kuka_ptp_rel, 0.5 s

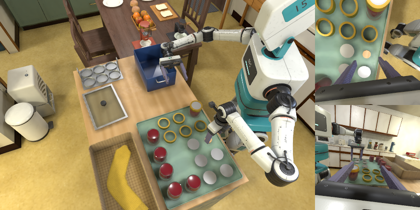R joints 68 29 -74 59 -23 81 -95, 503 -11 183, -32 95 -8, 95 32 0, 104. L joints 93 79 -93 140 -90 89 14, 290 285 82, 0 -1 -100, -74 -67 0, 84. Torso joints 385. Base. Camera 553 795 1068, 4 -57 -82, -100 -8 0

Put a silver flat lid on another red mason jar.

R: PTP_REL {A1 0.00, A2 -0.09, A3 0.00, A4 -0.20, A5 0.00, A6 0.10, A7 -0.03}
L: PTP_REL {A1 -3.70, A2 17.43, A3 -1.07, A4 1.08, A5 -4.04, A6 -2.66, A7 6.20}
